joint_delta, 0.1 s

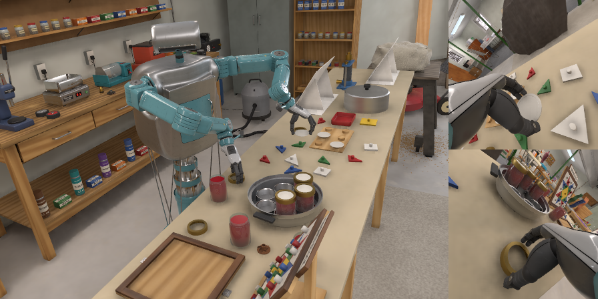R joints 89 2 -119 107 49 -95 145, 394 -24 21, 0 0 -100, 87 -49 0, 82, tips 15 -2 125, 24 94 126, 6 96 126. L joints 100 58 -107 117 47 -84 106, 500 321 132, 0 0 -100, -77 -64 0, 63, tips 16 -8 124, 24 -86 125, 6 -85 125. Torso joints 303. Base. Camera 1367 -979 818, -66 61 -44, 70 70 -8

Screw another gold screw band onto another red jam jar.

R489502502494490498495494t500504500i500496500m500496500 L501500500500501500500497t500499500i500501500m500501500 B500500500
